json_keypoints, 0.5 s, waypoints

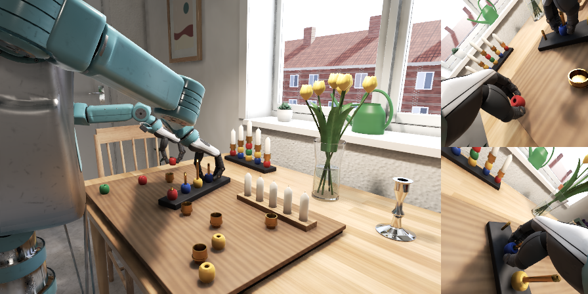R 549 38 62, 0 0 -100, 87 -49 0, 24, tips 15 26 124, 24 65 125, 6 66 125. L 541 273 68, 0 0 -100, -94 34 -1, 23, tips 15 -28 124, 24 -65 125, 6 -66 125. Base. Camera 19 -706 374, 60 77 -23, 79 -62 0
{"right": {"points": [548.4, 37.5, 181.7, 529.7, 48.8, 61.8, 567.7, 27.2, 61.7], "thumb": [15.4, 26.4, 124.0], "index": [24.2, 64.7, 125.4], "middle": [6.2, 65.6, 125.1]}, "left": {"points": [540.5, 273.8, 188.4, 520.7, 280.7, 68.2, 561.3, 266.0, 68.5], "thumb": [15.0, -27.7, 123.9], "index": [23.5, -65.3, 124.8], "middle": [5.9, -66.3, 124.6]}, "base": [0.0, 0.0, 0.000]}

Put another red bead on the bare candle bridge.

{"right": {"points": [548.4, 37.4, 184.9, 527.9, 50.3, 64.9, 569.6, 25.6, 64.9], "thumb": [15.1, 23.5, 124.3], "index": [24.4, 67.4, 125.6], "middle": [6.2, 68.4, 125.4]}, "left": {"points": [546.7, 253.0, 193.0, 535.0, 257.9, 73.0, 559.5, 247.1, 73.1], "thumb": [16.1, -42.6, 120.2], "index": [22.5, -58.0, 123.3], "middle": [5.9, -59.5, 122.9]}, "base": [-0.1, 0.0, 0.000]}
